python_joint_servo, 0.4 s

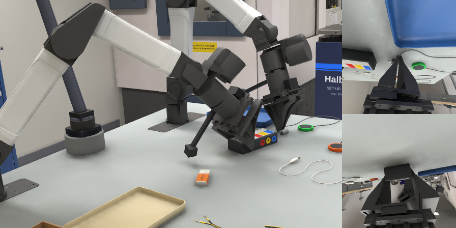R joints 57 42 82 11 77 -14, 351 196 15, 19 70 -69, -97 25 -1, 52. L joints -12 4 125 31 80 -28, 365 355 13, 35 -11 -93, 30 95 0, 5. Camera 910 -679 392, -64 72 -27, 76 65 -7
right.servo_j([0.990, 0.728, 1.429, 0.199, 1.340, -0.237])
right.gripper.move(0.052)
left.servo_j([-0.211, 0.074, 2.189, 0.546, 1.390, -0.484])
left.gripper.move(0.005)

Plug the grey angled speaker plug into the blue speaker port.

right.gripper.move(0.041)
left.servo_j([-0.211, 0.076, 2.187, 0.546, 1.390, -0.484])
left.gripper.move(0.010)
